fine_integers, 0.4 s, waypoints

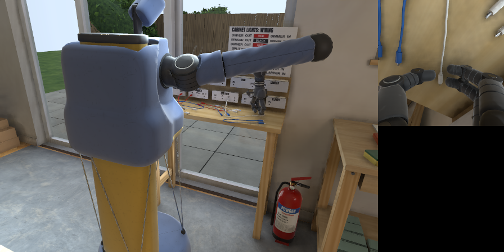R 612 -512 871, 4 -9 -100, 87 50 0, 21, tips 0 -22 158, 15 21 160, -15 20 160. Camera -963 -661 1377, 86 34 -37, 38 -93 1
61151,-51162,87090,15281,26511,-796,2058,0,-2230,15847,1517,2107,16010,-1517,2048,15975

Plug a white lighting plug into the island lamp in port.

61437,-51668,86383,15244,26457,-939,2042,0,-2252,15909,1517,2180,15998,-1517,2105,15992
